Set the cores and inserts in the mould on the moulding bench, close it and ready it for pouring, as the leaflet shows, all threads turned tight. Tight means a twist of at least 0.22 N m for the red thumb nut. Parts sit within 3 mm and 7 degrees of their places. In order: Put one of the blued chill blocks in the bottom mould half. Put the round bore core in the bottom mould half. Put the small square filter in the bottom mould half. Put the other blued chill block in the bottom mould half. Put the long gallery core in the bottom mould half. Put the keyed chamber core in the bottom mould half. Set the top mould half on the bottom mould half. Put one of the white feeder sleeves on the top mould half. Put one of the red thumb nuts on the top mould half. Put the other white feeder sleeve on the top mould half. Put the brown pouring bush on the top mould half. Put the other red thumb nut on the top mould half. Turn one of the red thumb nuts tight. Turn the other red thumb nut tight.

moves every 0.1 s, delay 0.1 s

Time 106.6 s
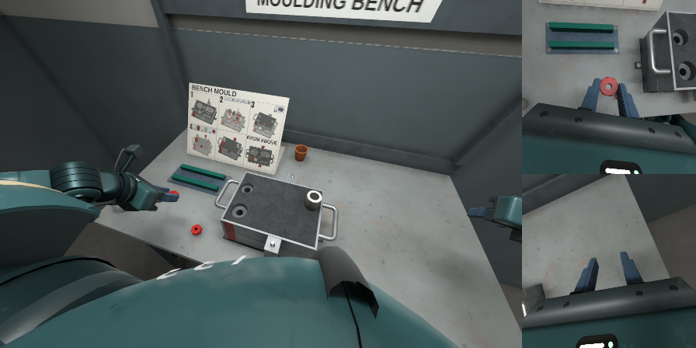C547 R625594304527582551589500454040e632540204 L440608329531583547584500445030e370530260

L560496528501505500500
L562496524501506500500
L563496520500506500500
L565496517500506500500
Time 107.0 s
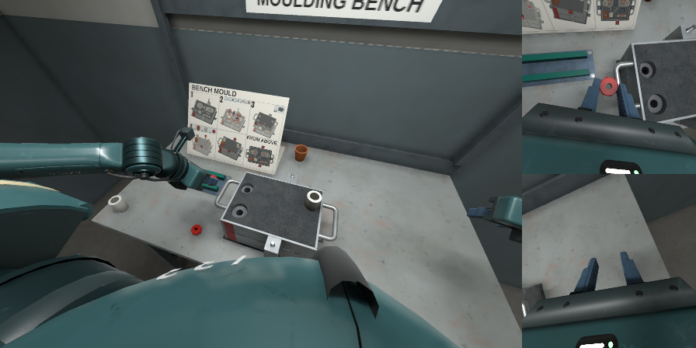C548 R625594304527582551589500454040e632540204 L466607341535582545579500438030e379542291

L565496514500506500500e548513553
L565496512500506500500e552509547
L565496510501506500500e553509540
L563496507501505499500e553508532
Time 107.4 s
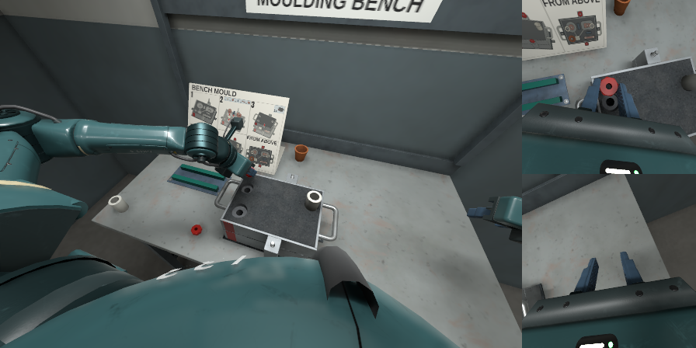C547 R625594304527582551589500454040e632540204 L494605348539583541573500432030e400548315

L557496504500505499500e551503525
L548498503500505500500
L536502503
L521507502500502499500
